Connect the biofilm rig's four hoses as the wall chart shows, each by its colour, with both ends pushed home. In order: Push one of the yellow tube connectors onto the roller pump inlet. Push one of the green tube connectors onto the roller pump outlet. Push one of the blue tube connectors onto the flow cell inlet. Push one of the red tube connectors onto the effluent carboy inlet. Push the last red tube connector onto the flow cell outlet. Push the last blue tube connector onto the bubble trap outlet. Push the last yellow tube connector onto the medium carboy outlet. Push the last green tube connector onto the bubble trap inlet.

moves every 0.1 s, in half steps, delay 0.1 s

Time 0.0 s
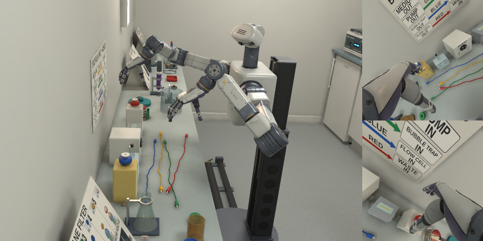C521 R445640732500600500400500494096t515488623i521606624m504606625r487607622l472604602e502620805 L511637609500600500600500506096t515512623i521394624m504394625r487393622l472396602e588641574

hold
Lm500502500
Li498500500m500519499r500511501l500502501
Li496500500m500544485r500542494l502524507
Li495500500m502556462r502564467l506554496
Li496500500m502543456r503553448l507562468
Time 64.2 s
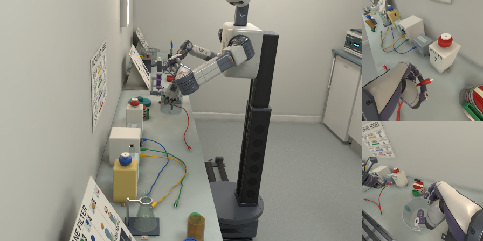C521 R497656856516571431403500477021t517522606i517572608m506543574r490540566l478539560e589648915 L483684769465590524519481596002t518466606i518443608m507455562r490457555l478458551e513629704

L470568428510462499500t501489494i503513492e562554468
L455560444507470499500t501486492i503515490e534530484
L453542469506484500500t501483490i504518488
L463526487t502481489i505520486
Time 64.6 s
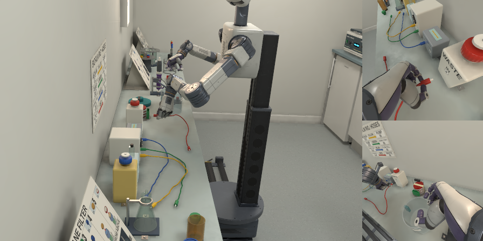C521 R497656856516571431403500477021t517522606i517572608m506543574r490540566l478539560e589648915 L475697755461589521493474596002t518466606i519443608m507455562r489457556l478458551e526641697

L482510497t502478486i505522483
Lt502482490i504519487r500499499
Lt501486493i503515491m500499499r500499498l500500499
Lt501489494i503513492r500499499
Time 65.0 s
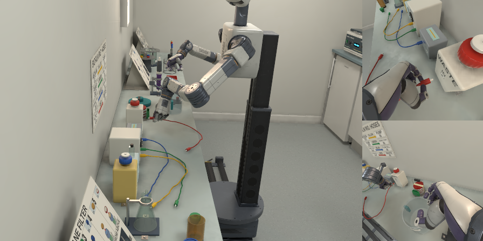C521 R497656856516571431403500477021t517522606i517572608m506543574r490540566l478539560e589648915 L472700755460589522493474596002t518466606i519443608m507455562r489457556l478458551e526642698

Lt501489494
Ll501500501
L498498501
L490498501499498498500m500501501r500501501
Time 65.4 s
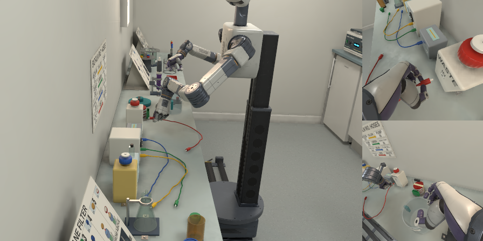C521 R497656856516571431403500477021t517522606i517572608m506543574r490540566l478539560e589648915 L472700755460589522493474596002t518466606i518443608m507454562r490456555l478458550e526642698

L479498500
L472498498
L470498499
L480498499
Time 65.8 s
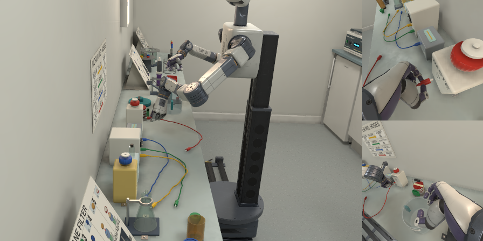C521 R497656856516571431403500477021t517522606i517572608m506543574r490540566l478539560e589648915 L467699754461590521492474596002t518466606i518443608m507455562r490457556l478458551e524641699

hold
hold
hold
hold
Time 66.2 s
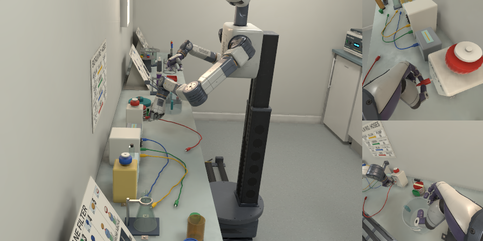C521 R497656856516571431403500477021t517522606i517572608m506543574r490540566l478539560e589648915 L466699754460589521492474596002t518466606i518443608m507455562r490457556l478458551e524641700

L497502500
L493502501
L490500501
L489498499
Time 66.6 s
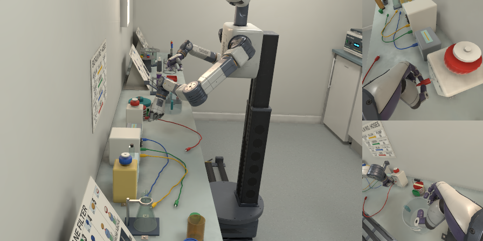C521 R497656856516571431403500477021t517522606i517572608m506543574r490540566l478539560e589648915 L465699754460590521492474596002t518466606i518443608m507455562r490457556l478458551e523641700

L492500499
Lt502486493i504516490
L494500500t502484491i504518488
Lt503481489i505520485
Lt504477486i506523482
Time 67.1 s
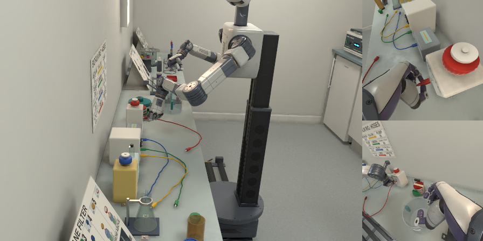C521 R498655856516571431403500477021t517522606i517572608m506543574r490540566l478539560e589648915 L464699754461590521492474596002t518466606i518443608m507455562r490457556l478458551e523641700

L490500501t504475484i506525480
L486498502
L479498503
L476498502e487490509
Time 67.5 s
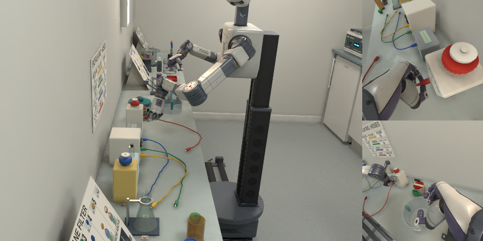C521 R498655856516571431403500477021t517522606i517572608m506543574r490540566l478539560e589648915 L464699754461590521492474596001t517465605i519443607m507455562r490457556l478458551e523641701

L473496505
L470496505
L470496505
hold
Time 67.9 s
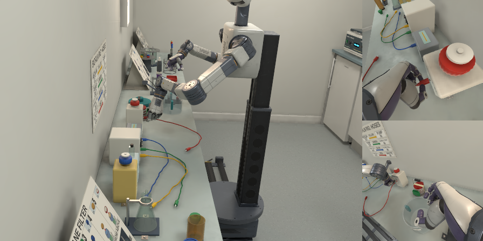C521 R498655856516571431403500477021t517522606i517572608m506543574r490540566l478539560e589648915 L462699755461590520492474596001t515464605i518442608m507455562r490457556l478458551e522640702

hold
hold
hold
hold
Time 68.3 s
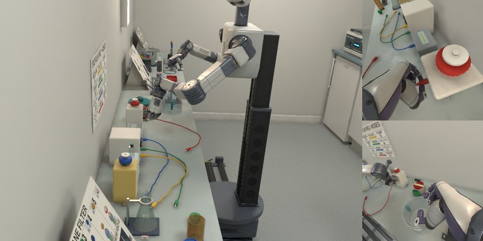C521 R498655856516571431403500477021t517522606i517572608m506543574r490540566l478539560e589648915 L461699755461590520492475596001t515464604i518442608m507455562r490457556l478458551e521640702

L494498502500500500500
L504500502
L504500502
hold
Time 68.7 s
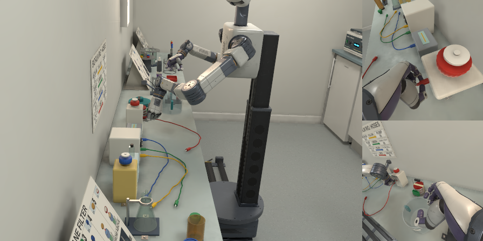C521 R498655856516571431403500477021t517522606i517572608m506543574r490540566l478539560e589648915 L461699754460590520491474596001t516464605i518442608m507455562r490457556l478458551e522640702

hold
L501500502t503481489i504520486
L501498502t501493497i501508497
L506486498t500501500i500499500
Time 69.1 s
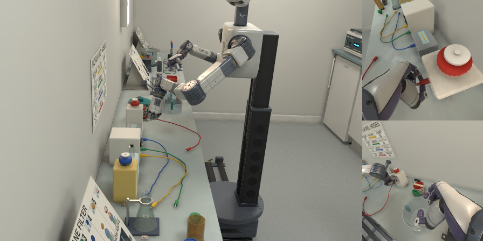C521 R497656856516571431403500477021t517522606i517572608m506543574r490540566l478539560e589648915 L462699754461590520492474596001t516464605i519442608m507455562r490457556l478458551e522640702

L516472494t500503500i500498500
L534448487497510503500t500505499i500496498
L547432484495524507500t499513501i498486498m500501505r500502503l501502502e516468444
L551436483495538510500t500511502i498488499m500501506r500503504l501503504e522460434
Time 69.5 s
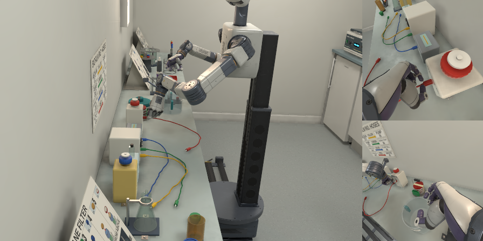C521 R497656856516571431403500477021t517522606i517572608m506543574r490540566l478539560e589648915 L465694753461590521494475597005t516467605i519440608m507455562r490457556l478458551e523639698

L548452485494548511500i499492500m499499507r500502506l500502504e531460431
L548460485495554512500t501502500m499500506
L548460482496554514500m500500505l500500502
L547462478497554515500m500501504r500500502
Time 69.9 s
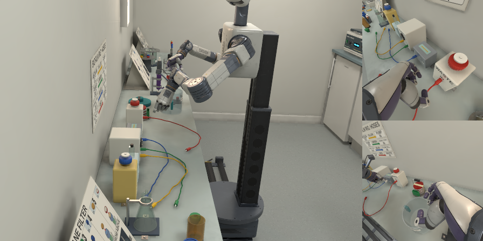C521 R497656856516571431403500477021t517522606i517572608m506543574r490540566l478539560e589648914 L475682750462587530528480594021t516478607i517428607m506455570r490460562l478460555e529630684

L546462474499554514500r500500502l501500502
L544464468502556514500r500500502
L540466463503554516500r500500502l500500502e605424423
L537468460505554515500r500500502l500500502
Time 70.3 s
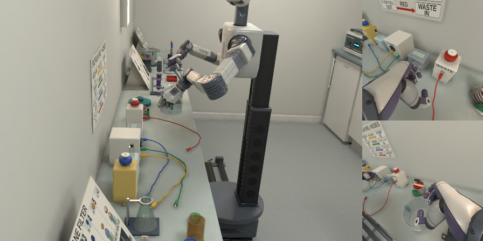C521 R497656856516571431403500477021t517522606i517572608m506543574r490540566l478539560e589648914 L485674746467584543563486576021t517478606i517428607m506456574r490460564l478460557e545620667

L536468459506554513500
L536468459508556512500
L536468459508554512500
L528472465508544509500l501501501
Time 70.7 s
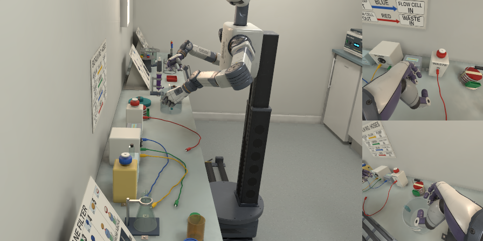C521 R497656856516571431403500477021t517522606i517572608m506543574r490540566l478539560e589648914 L493667738479580557589491545021t517478606i517428607m506456574r490460566l478460559e570603656

L521480472508534506500
L517484477508532506500
L514484480507528505500
L513486484504522505500
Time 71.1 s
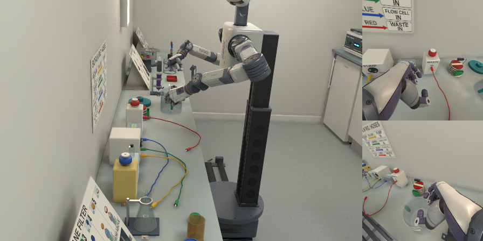C521 R497656856516571431403500477021t517522606i517572608m506543574r490540566l478539560e589648914 L499662732492576565598495518021t517478606i517428607m506456574r490460566l479461560e584594654

L510490487504518505500
L509492489504516502500
L508492488504516502500
L509492489503516503500
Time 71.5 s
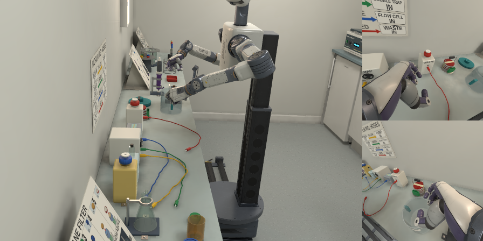C521 R497656856516571431403500477021t517522606i517572608m506543574r490540566l478539560e589648914 L502660729499573568600497504021t517478606i517428607m506456574r490460566l479461560e588590654

L509490489503516503500
L509490489504516502500
L508490491505516503500
L505494496
